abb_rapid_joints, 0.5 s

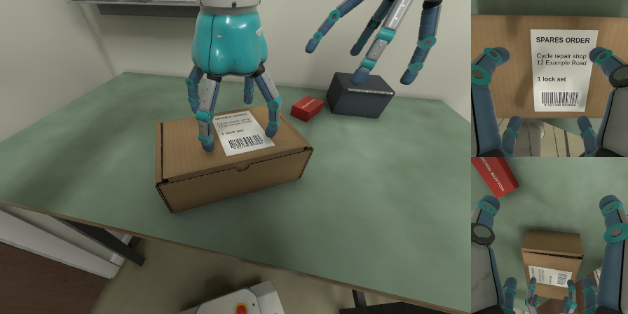R joints 76 82 -77 128 91 -68 -77, 380 -281 976, 9 14 -99, -75 66 2, 126, tips 0 -73 123, 73 0 123, 0 73 123, -72 0 123. L joints 109 9 -104 86 -74 57 49, 370 -77 918, 5 -1 -100, 73 -68 4, 111, tips 0 62 123, 62 0 123, 0 -62 123, -62 0 123. Torso joints 469. Base. Head -16 46. Camera 154 -22 1063, 67 -19 -72, -27 -96 0
T_ROB_R: MoveAbsJ [75.6,81.8,-77.1,127.7,91.2,-68.4,-76.6], vmax, fine, tool0;
T_ROB_R: g_MoveTo 126.1;
T_ROB_R: Set_thumb [0.0,-72.7,122.8];
T_ROB_R: Set_index [73.0,0.0,122.9];
T_ROB_R: Set_middle [0.0,72.8,123.0];
T_ROB_R: Set_ring [-72.4,0.0,122.6];
T_ROB_L: MoveAbsJ [109.4,8.6,-103.9,86.5,-73.6,57.4,49.4], vmax, fine, tool0;
T_ROB_L: g_MoveTo 110.5;
T_ROB_L: Set_thumb [0.0,62.0,123.0];
T_ROB_L: Set_index [62.0,0.0,122.8];
T_ROB_L: Set_middle [0.0,-61.9,123.2];
T_ROB_L: Set_ring [-61.7,0.0,123.2];
Set_torso [469.3];
Set_base [0.0,0.0,0.0];
Set_head [-16.0,46.0];

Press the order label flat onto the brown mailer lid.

T_ROB_R: MoveAbsJ [75.6,81.8,-77.1,127.7,91.2,-68.3,-76.6], vmax, fine, tool0;
T_ROB_R: g_MoveTo 126.0;
T_ROB_R: Set_thumb [0.0,-72.0,122.9];
T_ROB_R: Set_index [72.9,0.0,122.9];
T_ROB_R: Set_middle [0.0,73.1,123.0];
T_ROB_R: Set_ring [-72.1,0.0,122.8];
T_ROB_L: MoveAbsJ [108.8,5.3,-103.3,81.8,-72.5,59.1,48.1], vmax, fine, tool0;
T_ROB_L: g_MoveTo 110.8;
T_ROB_L: Set_thumb [0.0,62.2,123.7];
T_ROB_L: Set_index [62.1,0.0,122.7];
T_ROB_L: Set_middle [0.0,-61.5,122.8];
T_ROB_L: Set_ring [-62.4,0.0,122.7];
Set_base [-0.1,0.0,0.0];
Set_head [-15.8,46.1];
